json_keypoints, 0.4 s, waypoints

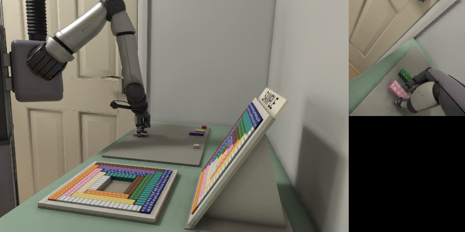R 396 -165 21, 0 0 -100, 65 76 0, 8, tips 12 24 105, 13 54 106, 5 36 63, -8 34 55. Base. Camera 18 -1165 302, 46 87 -19, 89 -46 3
{"arm": {"points": [395.7, -165.2, 141.3, 386.8, -175.4, 21.3, 405.0, -154.3, 21.4], "thumb": [12.2, 24.4, 105.3], "index": [12.6, 53.5, 106.0], "middle": [5.4, 36.2, 62.6], "ring": [-8.1, 34.1, 55.2]}, "base": [0.0, 0.0, 0.000]}

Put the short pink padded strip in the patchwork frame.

{"arm": {"points": [372.5, -206.4, 169.2, 367.4, -214.6, 49.2, 380.5, -199.4, 49.2], "thumb": [12.9, 34.1, 102.0], "index": [13.8, 43.9, 102.6], "middle": [5.5, 36.3, 58.8], "ring": [-8.1, 34.1, 53.2]}}
